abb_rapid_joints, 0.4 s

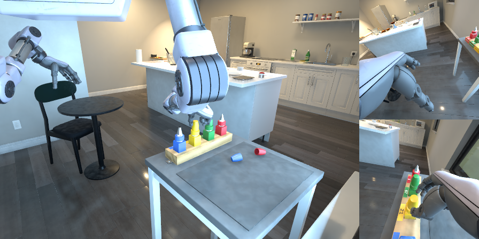R joints -44 7 114 -38 -50 111, 234 -378 1001, 38 10 -92, 23 -97 -1, 41, tips 15 19 124, 23 75 125, 5 75 125, -11 40 66, -27 37 59. L joints 9 12 114 49 -95 -16, 460 194 1146, -18 -26 -95, -77 64 -3, 96, tips 15 12 123, 26 -105 124, 5 -106 125, -16 -106 122, -40 -102 103. Torso joints 713. Base. Camera -582 -148 1347, 92 -17 -37, -18 -98 1
T_ROB_R: MoveAbsJ [-43.8,7.4,114.1,-37.8,-50.3,110.8], vmax, fine, tool0;
T_ROB_R: g_MoveTo 41.3;
T_ROB_R: Set_thumb [15.0,18.6,124.3];
T_ROB_R: Set_index [23.0,74.5,124.9];
T_ROB_R: Set_middle [5.0,75.3,125.1];
T_ROB_R: Set_ring [-11.3,40.4,65.9];
T_ROB_R: Set_little [-27.0,37.2,59.4];
T_ROB_L: MoveAbsJ [9.4,12.0,114.2,48.5,-94.8,-16.3], vmax, fine, tool0;
T_ROB_L: g_MoveTo 96.0;
T_ROB_L: Set_thumb [15.0,12.0,123.1];
T_ROB_L: Set_index [25.9,-105.4,124.4];
T_ROB_L: Set_middle [5.0,-106.2,125.3];
T_ROB_L: Set_ring [-16.1,-106.3,121.7];
T_ROB_L: Set_little [-39.7,-102.0,103.2];
Set_torso [712.9];
Set_base [0.0,0.0,0.0];

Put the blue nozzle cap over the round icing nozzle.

T_ROB_R: MoveAbsJ [-47.2,19.7,117.5,-25.3,-56.2,91.0], vmax, fine, tool0;
T_ROB_R: g_MoveTo 41.0;
T_ROB_R: Set_thumb [15.0,18.1,124.6];
T_ROB_R: Set_index [23.3,74.6,124.8];
T_ROB_R: Set_middle [5.0,74.9,125.2];
T_ROB_R: Set_ring [-11.5,40.4,66.0];
T_ROB_R: Set_little [-27.2,37.2,59.5];
T_ROB_L: MoveAbsJ [9.5,12.1,114.2,48.5,-94.8,-16.3], vmax, fine, tool0;
Set_base [-0.1,0.1,0.0];
